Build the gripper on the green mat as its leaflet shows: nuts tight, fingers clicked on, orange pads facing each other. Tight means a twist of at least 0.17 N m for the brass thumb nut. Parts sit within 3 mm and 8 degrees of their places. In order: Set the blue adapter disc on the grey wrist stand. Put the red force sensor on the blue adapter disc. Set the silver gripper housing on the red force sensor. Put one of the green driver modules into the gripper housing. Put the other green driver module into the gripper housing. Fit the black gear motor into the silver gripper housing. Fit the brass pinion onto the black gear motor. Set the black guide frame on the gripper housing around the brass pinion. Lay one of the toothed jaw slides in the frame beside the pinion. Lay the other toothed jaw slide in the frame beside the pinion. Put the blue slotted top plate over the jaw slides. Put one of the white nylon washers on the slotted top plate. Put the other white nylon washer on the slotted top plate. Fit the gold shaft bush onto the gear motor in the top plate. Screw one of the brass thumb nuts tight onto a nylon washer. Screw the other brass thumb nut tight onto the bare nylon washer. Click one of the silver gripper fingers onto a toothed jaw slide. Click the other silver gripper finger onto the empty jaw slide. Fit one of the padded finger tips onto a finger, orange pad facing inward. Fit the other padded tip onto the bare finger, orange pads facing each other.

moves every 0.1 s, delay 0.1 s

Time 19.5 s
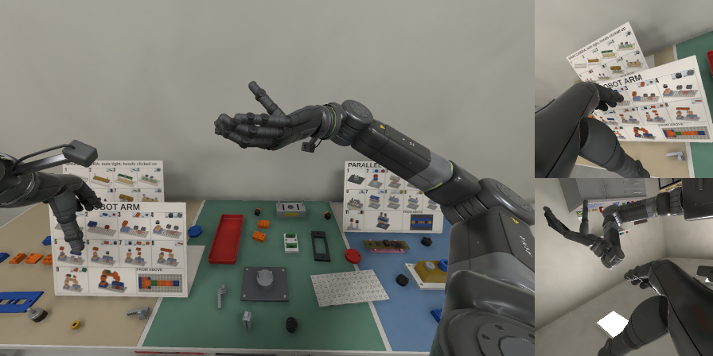C534 R490519336415452522461529413096t515488623i521606624m504606625r487607622l472604602e603564318 L412571315500600500544500410096t515512623i521394624m504394625r487393622l472396602e375562244 E474534

R518482517431494503500
R514486512432490504500
R510491509430486504500
R507495508431485505500
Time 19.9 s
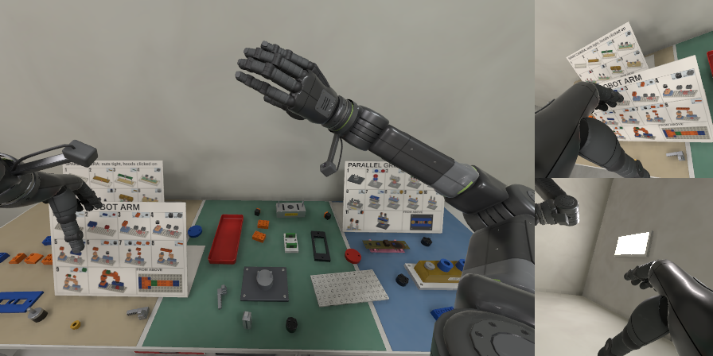C534 R497514344412485545470443423096t515488623i521606624m504606625r487607622l472604602e609563311 L412570315500600500544500410096t515512623i521394624m504394625r487393622l472396602e375562244 E474534

R505499511432487505500
R504504518435494504500
R503510526446503500500
R504516530461511494500
